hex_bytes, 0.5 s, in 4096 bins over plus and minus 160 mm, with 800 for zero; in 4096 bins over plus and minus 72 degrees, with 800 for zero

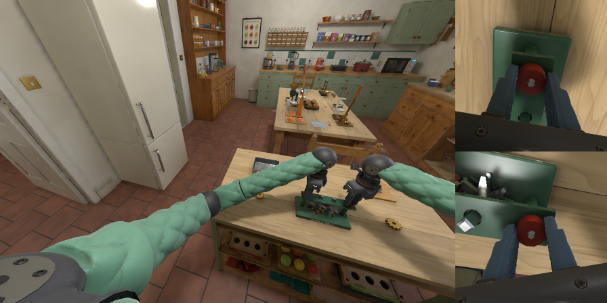R 536 581 421, 0 100 0, 99 0 11, 29. L 368 581 472, 0 100 0, 39 0 92, 29. Base. Camera 1499, 0 58 81, 100 1 0

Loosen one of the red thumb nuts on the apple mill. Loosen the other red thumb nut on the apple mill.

8017FC7FF8008007EC9A47FF80080080580A7F09A5800800800
